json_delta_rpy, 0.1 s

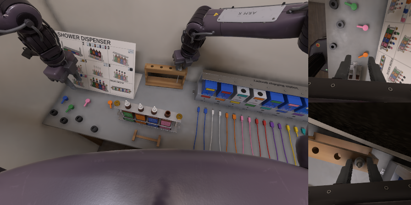R 622 -147 151, 23 5 -97, 21 -98 0, 30. L 469 321 227, 0 0 -100, 98 -22 0, 35. Base. Camera 123 0 679, 48 -1 -88, -1 -100 0

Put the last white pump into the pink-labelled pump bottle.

{"right": {"position": {"x": -0.1, "y": 0.0, "z": 0.0}, "rotation": {"roll": -0.1, "pitch": -0.4, "yaw": 0.0}, "grip": 0.23}}
